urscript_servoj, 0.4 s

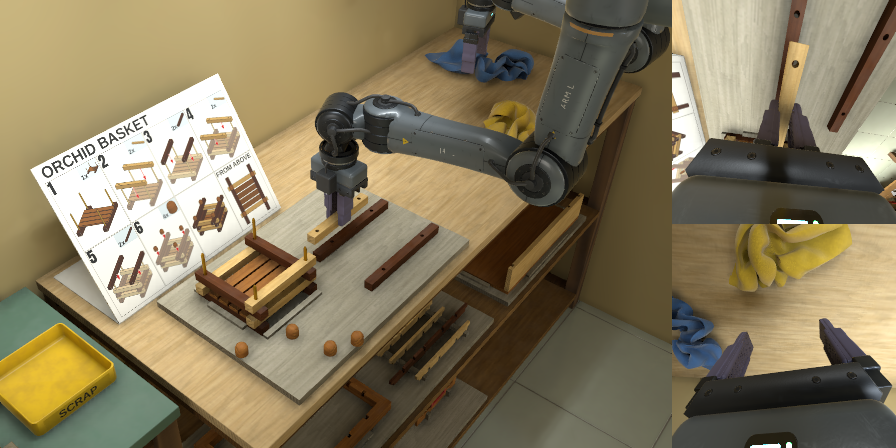R joints -11 -2 20 114 8 -103 -28, 335 -375 174, 0 0 -100, 0 100 0, 94. L joints 0 0 -12 90 21 -90 66, 424 190 93, 0 0 -100, -97 26 0, 17. Torso joints 630. Base. Camera -20 1189 958, 32 -71 -63, -91 -41 0
servoj([-0.1996, -0.0401, 0.3482, 1.9908, 0.1422, -1.7916, -0.4878]) # right
rq_move(0) # right
servoj([-0.0014, -0.0046, -0.2129, 1.5694, 0.3732, -1.5656, 1.1514]) # left
rq_move(209) # left
set_torso([0.630])
set_base([0.000, 0.000, 0.0000])

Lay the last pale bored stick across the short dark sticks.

servoj([0.1588, 0.0155, -0.0441, 1.4862, 0.3138, -1.6455, 1.0407]) # left
rq_move(255) # left
